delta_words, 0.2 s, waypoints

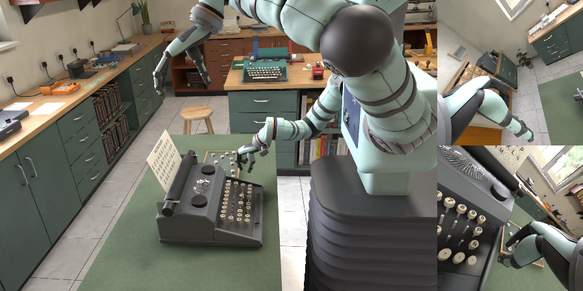R 52 651 1064, -5 100 1, -86 -5 51, 11, tips 13 23 105, 13 55 105, 6 37 62. L -82 201 663, 0 100 0, 92 0 39, 81, tips 13 10 103, 18 -89 104, 3 -90 105. Base. Camera 746, -3 46 89, 100 7 0

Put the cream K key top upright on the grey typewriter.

R left 9 down 5 away 56 cw 2 tipright 1 open 1t500500500i500500501m500500499 L left 1 tipaway 0 B500500500
